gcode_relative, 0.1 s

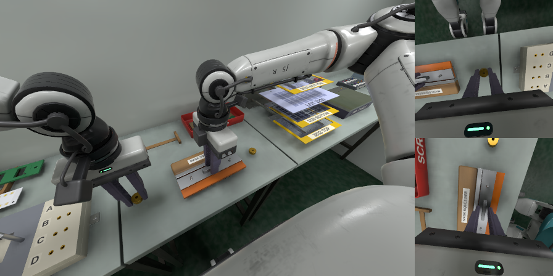R 362 -157 45, 0 0 -100, -100 -5 0, 24. L 354 59 58, 0 0 -100, -5 100 0, 24. Base. Camera 144 -36 402, 65 -32 -69, -44 -90 0

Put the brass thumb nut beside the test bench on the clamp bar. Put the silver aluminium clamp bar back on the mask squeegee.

T1 G91 G1 X0.0 Y0.0 Z0.0 A0.0 B0.0 C0.0 S32.2
T2 G91 G1 X0.0 Y0.0 Z0.0 A0.0 B0.0 C0.0 S20.4
